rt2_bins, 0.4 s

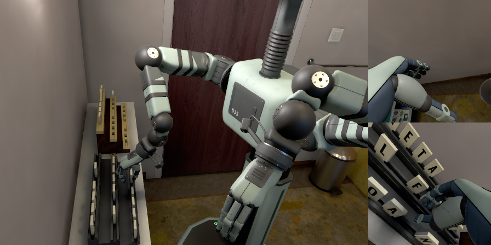R 480 -141 101, 0 -1 -100, 94 -35 0, 20, tips 13 23 105, 20 56 105, 5 56 105, -8 34 55. L 461 343 433, 0 0 -100, -96 -29 0, 81, tips 13 10 103, 18 -89 104, 3 -89 105, -11 -90 102. Base. Camera 767 573 862, -48 -68 -55, -85 52 10

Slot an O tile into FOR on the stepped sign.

0 141 179 118 128 128 128 191 128 128 128 128 128 128 128 128 128 128 128 128 128 128 128 128 128 128 0 128 128 128 128 128 128 128 128 128 128 128 128 128 128 128
